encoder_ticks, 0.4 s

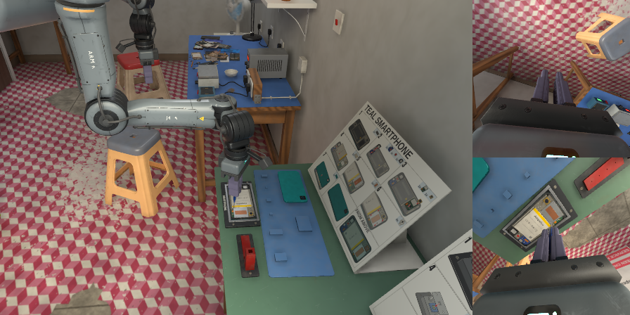R joints -4 -4 42 96 73 -90 142, 212 -505 86, 0 0 -100, -98 -21 0, 7. L joints 74 18 -102 85 -72 -13 118, 455 71 191, -1 0 -100, 62 79 -1, 15. Torso joints 644. Base. Camera -405 -906 721, 68 44 -58, 56 -83 3
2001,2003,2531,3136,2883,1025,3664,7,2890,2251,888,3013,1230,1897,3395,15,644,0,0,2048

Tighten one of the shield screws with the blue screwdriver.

1983,2012,2514,3149,2859,1008,3628,0,2890,2250,888,3013,1230,1897,3395,15,645,0,0,2048
